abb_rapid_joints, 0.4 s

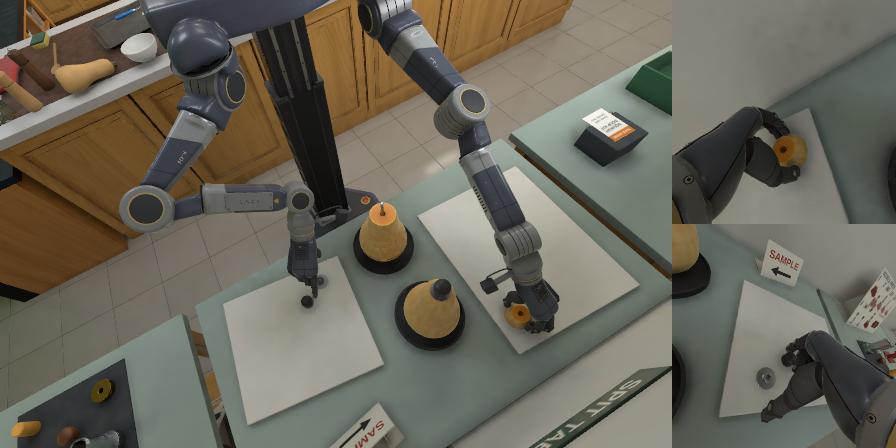R joints 49 74 -125 113 22 -81 117, 422 -213 66, 2 -1 -100, 86 -51 2, 70, tips 15 -12 123, 15 102 125, 7 44 74, -10 40 66, -21 39 60. L joints 2 67 -79 7 62 -33 26, 754 181 27, 2 -5 -100, -99 -16 -1, 51, tips 15 -13 125, 24 -78 125, 6 -79 125, -10 -41 57, -22 -41 52. Torso joints 636. Base. Camera 757 -198 866, -48 11 -87, 45 88 -14
T_ROB_R: MoveAbsJ [49.2,73.5,-125.3,113.0,21.7,-81.0,117.1], vmax, fine, tool0;
T_ROB_R: g_MoveTo 69.9;
T_ROB_R: Set_thumb [15.1,-12.1,123.0];
T_ROB_R: Set_index [15.4,101.7,125.0];
T_ROB_R: Set_middle [6.6,43.8,74.1];
T_ROB_R: Set_ring [-9.8,40.1,65.7];
T_ROB_R: Set_little [-21.4,38.6,59.7];
T_ROB_L: MoveAbsJ [1.6,67.4,-78.8,7.5,62.5,-32.7,25.6], vmax, fine, tool0;
T_ROB_L: g_MoveTo 50.7;
T_ROB_L: Set_thumb [15.1,-12.7,124.5];
T_ROB_L: Set_index [23.9,-77.7,125.4];
T_ROB_L: Set_middle [6.1,-79.1,125.2];
T_ROB_L: Set_ring [-9.9,-41.4,56.9];
T_ROB_L: Set_little [-21.8,-40.9,51.6];
Set_torso [635.6];
Set_base [0.0,0.0,0.0];

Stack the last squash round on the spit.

T_ROB_R: g_MoveTo 70.2;
T_ROB_R: Set_thumb [14.9,-12.0,123.0];
T_ROB_R: Set_index [15.7,105.0,123.9];
T_ROB_R: Set_middle [6.6,43.5,74.7];
T_ROB_R: Set_ring [-9.9,40.2,65.3];
T_ROB_R: Set_little [-21.2,38.6,59.8];
T_ROB_L: MoveAbsJ [6.6,68.4,-81.2,16.7,58.6,-36.1,31.7], vmax, fine, tool0;
T_ROB_L: g_MoveTo 36.0;
T_ROB_L: Set_thumb [16.2,-36.4,120.5];
T_ROB_L: Set_index [22.6,-66.0,123.3];
T_ROB_L: Set_middle [6.0,-66.4,122.2];
T_ROB_L: Set_ring [-9.9,-42.3,56.1];
T_ROB_L: Set_little [-21.7,-41.7,50.8];
Set_base [-0.1,0.1,0.0];
